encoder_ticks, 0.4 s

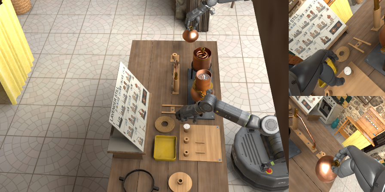R joints 116 80 -115 83 98 -45 -6, 522 -522 217, 9 1 -100, 99 12 9, 16, tips 17 31 124, 23 63 125, 5 62 125, -10 42 56, -22 42 51. L joints 67 26 -55 67 55 -63 7, 661 151 125, 2 -1 -100, -91 42 -2, 66, tips 15 -6 124, 24 -87 125, 6 -87 125, -10 -40 66, -21 -39 59. Torso joints 275. Base. Camera 910 1281 1636, -2 -66 -75, -99 9 -5
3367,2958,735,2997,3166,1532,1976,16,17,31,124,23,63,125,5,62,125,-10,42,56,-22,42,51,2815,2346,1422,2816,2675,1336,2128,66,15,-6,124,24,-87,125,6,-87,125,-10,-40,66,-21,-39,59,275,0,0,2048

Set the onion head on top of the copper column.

3467,2918,767,3091,3116,1412,2104,1,17,57,114,21,49,120,5,49,119,-10,43,56,-22,42,51,2814,2345,1422,2815,2674,1337,2128,65,15,-7,125,24,-86,125,6,-87,125,-10,-40,66,-22,-39,59,276,0,0,2048
